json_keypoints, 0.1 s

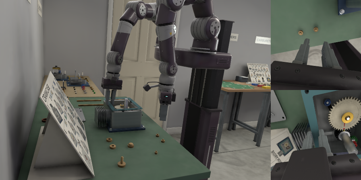R 445 18 112, 6 0 -100, -100 0 -6, 17. L 244 219 101, 0 0 -100, -39 -92 0, 32. Base. Camera 699 1017 426, -35 -91 -23, -94 34 8
{"right": {"points": [437.5, 18.0, 232.1, 463.4, 17.7, 113.5, 426.4, 17.6, 111.2]}, "left": {"points": [244.7, 219.3, 220.7, 234.3, 195.1, 100.7, 254.7, 243.3, 100.7]}, "base": [0.0, 0.0, 0.000]}

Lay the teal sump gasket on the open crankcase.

{"right": {"points": [437.8, 17.5, 224.1, 456.1, 17.4, 105.1, 436.0, 17.3, 103.7]}, "left": {"points": [245.2, 219.3, 220.6, 234.7, 195.2, 100.6, 255.1, 243.4, 100.5]}, "base": [-0.1, -0.1, 0.000]}
